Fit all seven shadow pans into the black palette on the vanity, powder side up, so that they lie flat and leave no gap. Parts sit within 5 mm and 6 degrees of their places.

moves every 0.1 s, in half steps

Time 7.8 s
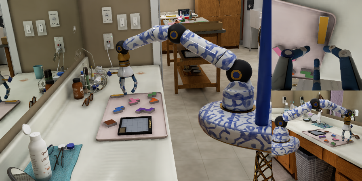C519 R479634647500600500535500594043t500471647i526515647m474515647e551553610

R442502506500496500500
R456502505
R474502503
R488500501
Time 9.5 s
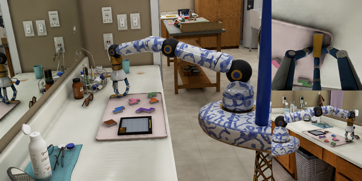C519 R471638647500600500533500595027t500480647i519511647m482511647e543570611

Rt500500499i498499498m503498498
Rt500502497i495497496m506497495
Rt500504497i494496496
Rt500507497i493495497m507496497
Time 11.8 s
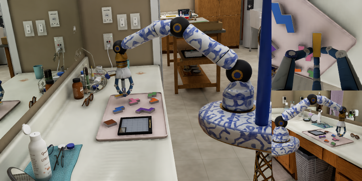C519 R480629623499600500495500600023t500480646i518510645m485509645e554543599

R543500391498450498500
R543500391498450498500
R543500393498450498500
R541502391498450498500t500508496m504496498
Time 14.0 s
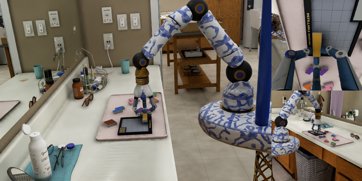C519 R504635563498600498414500551024t500480645i518510646m483508646e569525580

R502506502
R500506502
R500506502
R500504500
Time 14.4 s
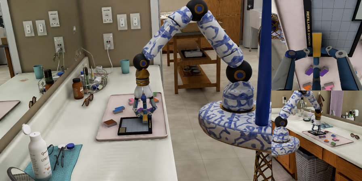C519 R505636564498600498414499551024t500480646i518510646m483508646e569525580

hold
R500502500
hold
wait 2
R502498500
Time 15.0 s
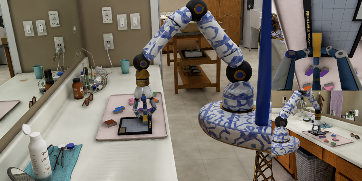C519 R505637564498600498414499551024t500480646i518510646m483508646e568525580

Rt500505498i497496498m501500500
R502500500t500502500i499499500
Rt500499500i501500500m499500500
Rt500499500i501500500m499500500
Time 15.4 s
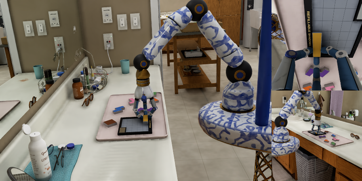C519 R505637564498600498414499551025t500479646i519511646m483509646e568525580

Rt500498500i502501500m498501500
Rt500498500m497501500
hold
Rt500499500m497502500
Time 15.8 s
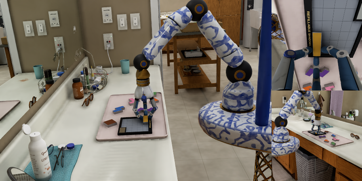C519 R505637564498600498414499551030t500477646i521512646m480509646e568525580

Rt500498500i501501500m498503500
hold
hold
hold
R500492500
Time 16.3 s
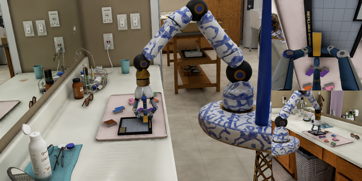C519 R505637564498600498414499551034t500475646i522512646m479512646e568525580

R500484500t500496500i503502500m496502500
R492474499499500506500t500491500i508505500m492505500
R482470498497500512500t500486500i512507500m488507500
R461474496498502520500
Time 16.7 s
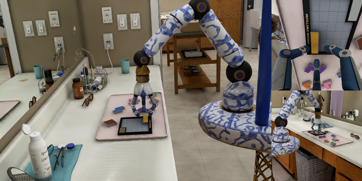C519 R503632563494600497414496551051t500466646i528516646m471516646e571523580

R439480492497502526500
R416492488497502526500
R402500488498502522500
R394508485499502510500
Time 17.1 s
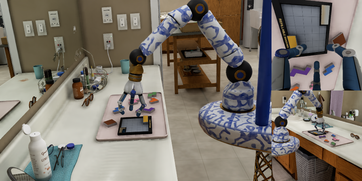C519 R486629561477597495417482553063t500460646i534520646m466520646e567526579

R394514485498502498500
R404518488499502486500
R423518490502500480500
R447514493502500482500
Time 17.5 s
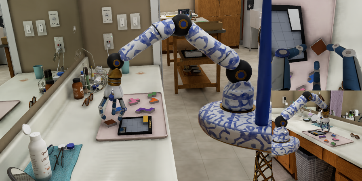C519 R466632558485599495416490554063t500460646i534520646m466520646e549542578

R469510495501500486500
R488506497501500494500
hold
hold
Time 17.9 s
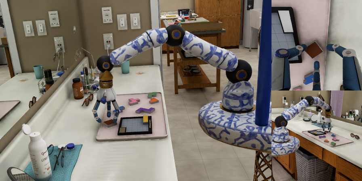C519 R462634557492600496416495554063t500460646i534520646m466520646e543550576

R500498502500500500500
hold
hold
R502500500
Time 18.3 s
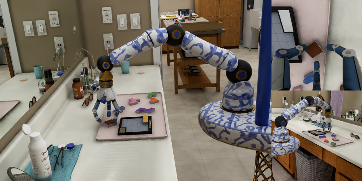C519 R462634557492600496416495554063t500460646i534520646m466520646e543550576

hold
hold
R502506500
R504512498
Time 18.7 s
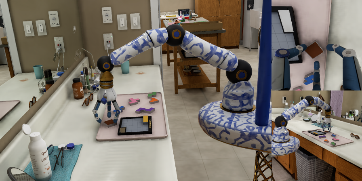C519 R462635557492600496416495554063t500460646i534520646m466520646e543550576

R504516498
R504516498t500502500i498499500m502499500
R502512500t500508500i493496500m507496500
R500508500t500511500i490494500m510495500
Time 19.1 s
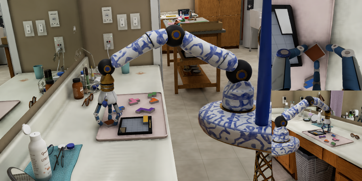C519 R463638557492600496416495554054t500465646i530518646m469518646e543550576

Rt500511500i490494500m510495500
Rt500501500i496498500m500499500
Rt500503499i499499499m504495498
Rt500506497i496498497m508492496
Rt500509497i494496497m511492496
hold
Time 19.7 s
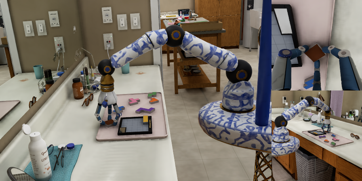C519 R463638557492600496416495554046t500466646i522513645m472518646e543551576

Ri496498499m509492497
Rm509491497
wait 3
R500494500
R502486500e503496508
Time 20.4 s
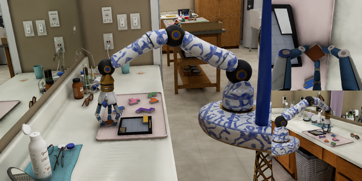C519 R463637557492600496416495554046t500466646i522513645m472518646e543550576

R504478500500502500500m508490497
R506472501500504500500
R520470502500512500500t500509497i500501500m508489496
R535472504500520500500
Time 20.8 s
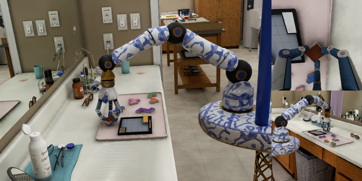C519 R465632557492600496418495557044t500466646i519512644m472518646e546547577

R553482507500528498500
R565492507500536498500t500508498i501500500m507488496
R575500508500542500500
R579504510500544500500
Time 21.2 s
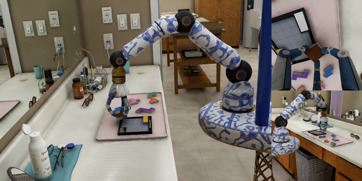C519 R478630559491600498436496576044t500466646i520512644m472517646e556535576

R575506508500542498500
R565506507500536498500i498498499
R551506505500528498500
R534504502500520498500i499499500
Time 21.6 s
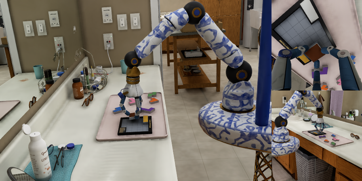C519 R492632561491600500459497591044t500466646i519511643m471517646e565527575

R518502502500510498500
R508500501500504500500
hold
R500500500
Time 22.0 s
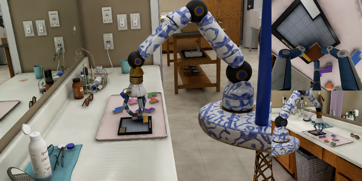C519 R495632561491600500464497593043t500466646i519511644m471517646e567526574

hold
hold
hold
R500500500501498506500
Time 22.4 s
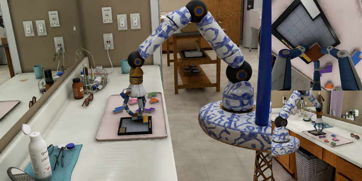C519 R495632561491600500463497593043t500466646i519511644m471517646e567526574

R502504500502494516500i500501500
R504506500502494518500
R502506500
R500506500
